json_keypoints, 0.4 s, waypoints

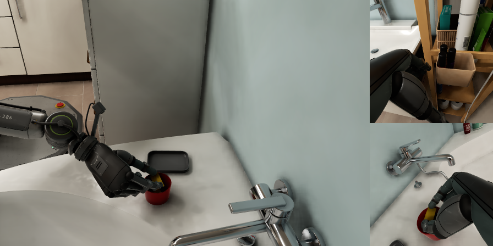R 523 -740 72, 81 14 -57, 17 -99 0, 16, tips 18 32 148, 18 79 150, 8 53 77, -12 50 69, -26 49 62. L 552 759 340, 42 22 -88, 46 -89 0, 114, tips 18 13 147, 25 -124 148, 5 -124 149, -15 -125 145, -33 -123 122. Camera 444 -1317 670, 20 78 -59, 98 -21 5
{"right": {"points": [426.2, -756.7, 141.3, 519.8, -722.1, 72.4, 526.0, -757.4, 72.3], "thumb": [17.6, 32.2, 148.3], "index": [17.9, 79.3, 149.6], "middle": [7.6, 52.6, 77.4], "ring": [-12.2, 50.1, 69.0], "little": [-25.8, 49.1, 62.3]}, "left": {"points": [501.8, 732.6, 445.4, 583.3, 699.6, 339.7, 521.0, 818.5, 339.8], "thumb": [17.9, 12.6, 147.0], "index": [25.1, -124.1, 148.4], "middle": [4.7, -124.5, 149.1], "ring": [-14.9, -125.2, 144.7], "little": [-33.4, -123.0, 122.4]}}

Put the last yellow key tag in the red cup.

{"right": {"points": [427.1, -755.8, 136.3, 522.0, -728.7, 67.3, 525.6, -749.5, 67.3], "thumb": [18.5, 38.8, 146.9], "index": [19.3, 71.8, 147.5], "middle": [7.5, 52.7, 77.9], "ring": [-12.4, 50.3, 69.0], "little": [-25.8, 49.1, 63.3]}, "left": {"points": [501.4, 732.5, 445.5, 583.0, 699.6, 339.9, 520.7, 818.4, 339.9]}}
